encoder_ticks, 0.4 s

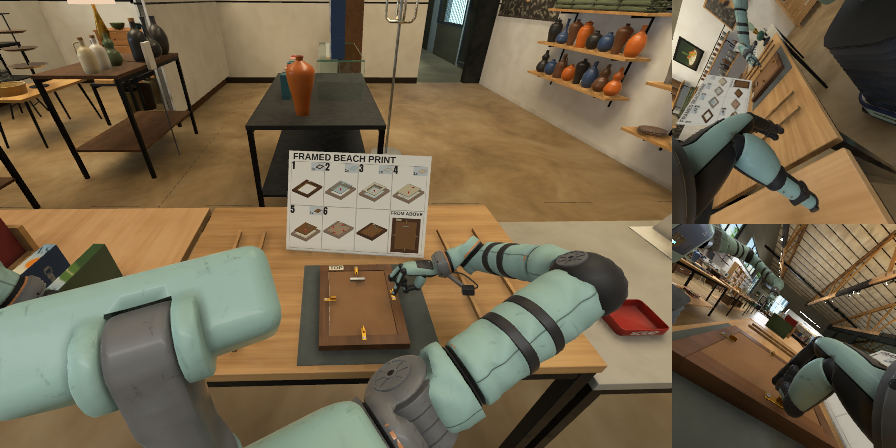R joints 66 121 -87 101 -11 81 46, 390 -421 48, 10 53 -84, 46 72 51, 0, tips 18 37 67, 15 39 104, 5 37 63. L joints 125 82 -104 100 -56 70 89, 527 203 107, 12 0 -99, 13 99 1, 81, tips 12 10 103, 18 -89 104, 3 -89 105. Torso joints 129. Base. Camera -9 -60 632, 72 -36 -59, -44 -90 1
2794,3430,1059,3201,1919,2971,2572,0,18,37,67,15,39,104,5,37,63,3466,2979,866,3188,1409,2841,3058,81,12,10,103,18,-89,104,3,-89,105,129,0,0,2048

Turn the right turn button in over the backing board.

2783,3372,1058,3118,1908,3000,2554,0,19,38,68,14,40,105,5,36,63,3466,2980,866,3189,1409,2841,3058,81,12,11,103,18,-89,104,3,-90,105,129,0,0,2048
